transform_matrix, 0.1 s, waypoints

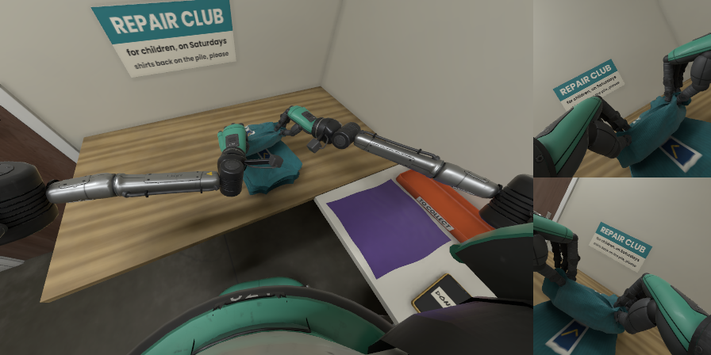R 585 -131 145, 44 48 -76, 69 37 63, 0, tips 14 35 124, 22 50 126, 3 46 125, -12 47 121, -27 56 108. L 544 -9 143, 63 -14 -77, -78 -8 -62, 3, tips 15 -32 124, 22 -49 125, 5 -49 127, -13 -47 122, -28 -49 109. Base. Head -9 49. Camera 111 -12 533, 58 -10 -81, -15 -99 1
right matrix: -0.581 0.686 0.438 0.585 0.797 0.372 0.475 -0.131 0.163 0.626 -0.763 0.145; gripper: 0.000; thumb: 0.014 0.035 0.124; index: 0.022 0.050 0.126; middle: 0.003 0.046 0.125; ring: -0.012 0.047 0.121; little: -0.027 0.056 0.108
left matrix: -0.030 -0.779 0.626 0.544 -0.986 -0.078 -0.144 -0.009 0.161 -0.622 -0.766 0.143; gripper: 0.003; thumb: 0.015 -0.032 0.124; index: 0.022 -0.049 0.125; middle: 0.005 -0.049 0.127; ring: -0.013 -0.047 0.122; little: -0.028 -0.049 0.109
base: 0.000 0.000 0.000
head: -0.150 0.861

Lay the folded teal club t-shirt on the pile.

right matrix: -0.579 0.669 0.466 0.573 0.799 0.352 0.487 -0.135 0.162 0.655 -0.738 0.134; thumb: 0.018 0.063 0.111; index: 0.019 0.031 0.117; middle: 0.005 0.038 0.121; little: -0.027 0.056 0.109
left matrix: -0.031 -0.792 0.610 0.532 -0.986 -0.074 -0.147 -0.013 0.161 -0.607 -0.779 0.132; gripper: 0.000; thumb: 0.019 -0.061 0.112; index: 0.019 -0.030 0.117; middle: 0.005 -0.038 0.120; ring: -0.013 -0.048 0.122
head: -0.154 0.861
